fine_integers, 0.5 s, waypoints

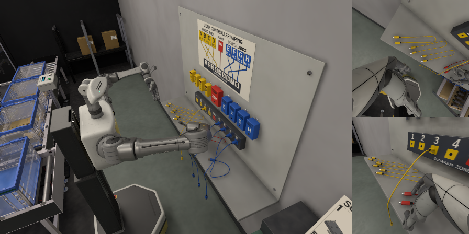R 588 64 812, -25 39 -88, 84 54 0, 32, tips 14 18 123, 16 84 125, 7 47 80, -11 43 71. L 463 408 990, -24 -89 -38, -37 -28 89, 104, tips 9 10 133, 25 -112 135, 6 -113 135, -11 -113 131. Base. Camera 160 -1030 1856, 24 76 -60, 92 -37 -10
58836,6398,81249,-12865,-23682,-3224,3161,1416,1756,12329,1612,8373,12459,652,4702,8021,-1078,4328,7116,46311,40772,99027,18869,-5325,232,10370,876,995,13308,2486,-11242,13486,647,-11264,13529,-1135,-11322,13130,0,0,0

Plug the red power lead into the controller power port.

57296,7584,79018,-12824,-23736,-3202,3123,1404,1751,12330,1624,8372,12462,675,4753,7957,-1081,4345,7057,46314,40773,98993,18871,-5323,236,10370,877,991,13309,2491,-11246,13485,651,-11255,13531,-1137,-11323,13129,12,-2,-7
